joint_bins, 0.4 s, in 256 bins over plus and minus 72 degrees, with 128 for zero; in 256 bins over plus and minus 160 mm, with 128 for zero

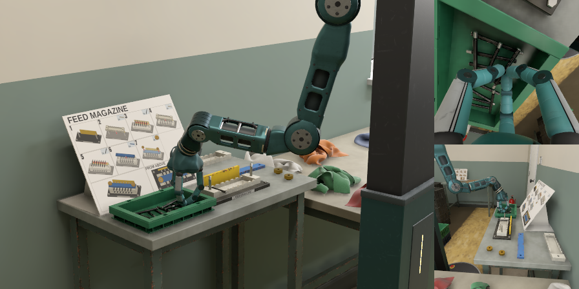R joints -29 7 93 -28 -68 -137, 456 150 38, 4 -1 -100, -98 19 -4, 3, tips 0 -13 152, 7 4 151, -7 4 150. Torso joints 836. Base. Camera -785 1507 707, 61 -74 -27, -77 -64 0

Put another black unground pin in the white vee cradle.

128 128 135 129 122 125 0 128 128 128 128 128 128 128 128 128 128 128 128 128
